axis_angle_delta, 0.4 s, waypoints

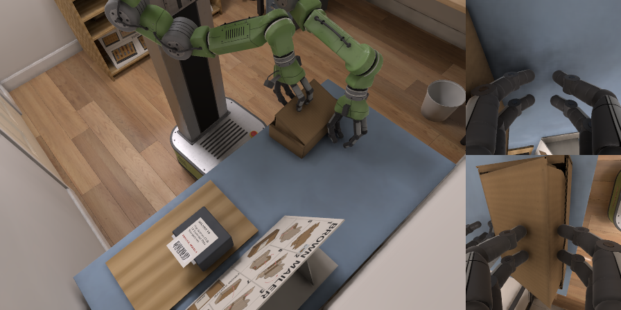R 492 -15 101, 32 1 -95, -95 0 -32, 37, tips 18 -28 147, 18 25 147, -18 26 146, -18 -29 147. L 668 17 28, 20 -34 -92, 98 7 18, 21, tips 18 18 146, 18 -18 146, -18 -19 147, -18 18 147. Base. Camera 902 -592 939, -42 31 -85, 70 71 -9

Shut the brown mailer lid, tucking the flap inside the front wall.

right position: -0.6 0.0 -1.4; rotation: -0.02 1.00 0.03 13.0; gripper: 3.7; thumb: 0.0 0.2 0.0; index: 0.0 0.1 0.0; middle: 0.0 0.0 0.0; ring: 0.0 0.3 -0.1
left position: 0.1 0.0 -0.1; rotation: 0.05 -0.45 0.89 0.1; gripper: 2.1; thumb: 0.0 0.0 0.0; index: 0.0 0.0 0.0; middle: 0.0 0.1 0.0; ring: 0.0 0.0 0.0
base: 0.0 0.0 0.0
